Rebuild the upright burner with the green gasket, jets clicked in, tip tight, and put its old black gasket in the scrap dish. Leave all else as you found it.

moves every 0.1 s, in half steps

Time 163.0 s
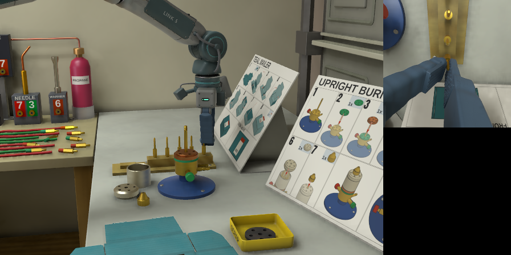C515 R507593543500600500511500599004e434485501

hold
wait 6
R496474499
R496446499500502500500
R495414495500512500500
R492406490500526500500
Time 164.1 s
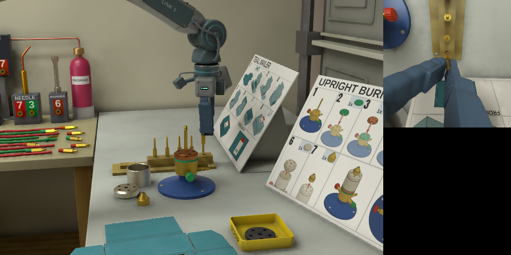C515 R507584543500600500514500599004e432478500

R487412478500534500500
R483432467500538500500
R479454457500538500500
R474468452498538500500
R470480447498538502500
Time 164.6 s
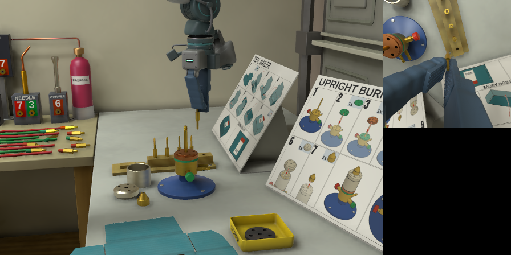C515 R503568534500600500546500589004e427462493

R470486445500540500500
R470494443500540500500
R468496443500538500500
R467498442498538502500
R469496441498540500500
